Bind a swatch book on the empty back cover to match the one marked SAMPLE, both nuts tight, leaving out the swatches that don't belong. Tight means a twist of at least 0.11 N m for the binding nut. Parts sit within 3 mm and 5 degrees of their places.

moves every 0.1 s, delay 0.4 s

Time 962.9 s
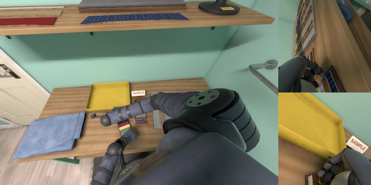C552 R454685338506600504516495599010t511535623i524559625m506560625r490543556l478542551e522611324 L478692303476586545410497457035t515488624i515419626m506457574r490460566l479461560e444631200 E458552

R499500500500514500500 Lt501495501
R499500500500511499500
R500500499500505499500t500521491i498487495m500482491
Rt493510495m500486493
Lt501495499
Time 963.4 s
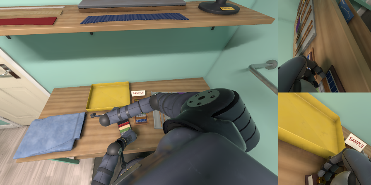C552 R453685338506600504523495597010t517536624i524559625m506561626r490543556l478542551e521612323 L478692303476586545410497457035t515488624i515419625m506457574r490460566l479461560e444631200 E458552

hold
Rt494509496 Li500501501
R498499497
R499495498t495508496
R500490499t494500500i499494498m499497498r500499502l500500501 Li500501500
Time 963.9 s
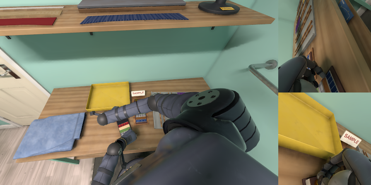C552 R453684339507600504531494595000t525552618i523558624m507556624r490543556l478542551e518612322 L477692303476586544410497457035t515488625i515419625m506457574r490460566l479461560e444631200 E458552

R501485500t492490504i500499499m500506502r500499504l500499503 L498504499
R505478501t491473506i501512500m500522505r500497507l501498507 L498500500
R510472502t493482506i501504501m500511504r500498507 L498494500t502499500i501497500
R519470501502498500500t498482503i500511501m500513502r500499505e522490515 L497485498t501505500i501491500
R530472500505495500500t499483501i500514501m500515501l500500502e530489516 L495476495500501500500t500506500
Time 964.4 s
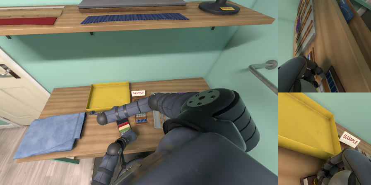C552 R454681338506600504530494595000t523550618i523558625m506549620r490543557l478541552e519612323 L478692303476586545410497457035t515488624i514419626m506457574r490460566l479461560e445631200 E458552

R540477499508492500500t500481500i500519500m500519500r500500502e540488515 L490468491t499506500i500495500
R548483499510491500500e546487512 L484463489500500500500t499504500
R551486499511490500500e548484509 L476467487500495500500t499503500i500501500
R551487499511490500500e548482507 L470476486500489500500
R550486499511490500500e547479505 L465482484500486500500
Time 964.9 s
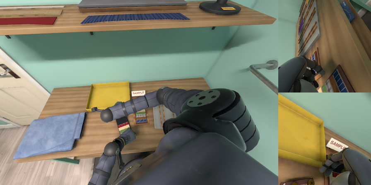C552 R464667338506599509526490596040t515520625i524575626m506575626r490540565l479539559e529607329 L476684301477587544409497458044t517492625i515410626m506457574r490460566l479461560e443631198 E458552

R551486499511490499500e547476503 L460484483500484500500
R551486499511490499500e546473501 L457485482500484501500
R550486500511490500500e545471498 L456486482499484501500
R548487500511490500500e542469497 L458486483499484500500
R545488500510491500500 L462487484500485500500
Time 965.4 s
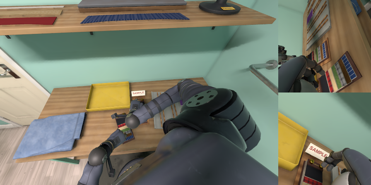C552 R490658339502596529508471595060t515510625i524584626m506584625r490540566l478539559e554598334 L460669294471586541417498445047t516496625i515411626m506457574r490460566l479461560e438630187 E458552

R534491500507493500500 L471490488500489501500
R522494500505496500500 L481493493500493501500
R510498500503498500500 L491497497500496500500
L497500499
R500500500
